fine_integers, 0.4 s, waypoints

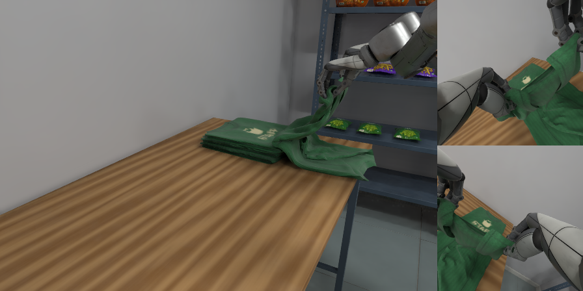R 722 -146 271, 25 0 -97, 97 0 25, 0, tips 17 43 135, 25 60 136, 6 58 137, -11 52 131. L 734 36 246, 25 -3 -97, -96 10 -25, 1, tips 18 -46 132, 25 -63 135, 6 -64 136, -11 -57 132. Base. Camera 498 1094 475, 48 -80 -36, -86 -52 0
72188,-14584,27113,20870,20863,2601,0,1725,4317,13493,2477,5974,13598,632,5846,13657,-1091,5157,13113,73366,3650,24585,-19797,21989,-2801,91,1802,-4636,13224,2526,-6313,13529,591,-6380,13607,-1116,-5701,13157,0,0,0

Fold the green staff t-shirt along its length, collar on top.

72816,-14607,26620,20916,20894,2537,44,1824,5513,13097,2329,5164,13297,655,5332,13438,-1093,5152,13114,73959,3636,24046,-19828,22008,-2752,0,1904,-6028,12690,2290,-5224,13082,577,-5602,13279,-1118,-5689,13156,-3633,0,-13
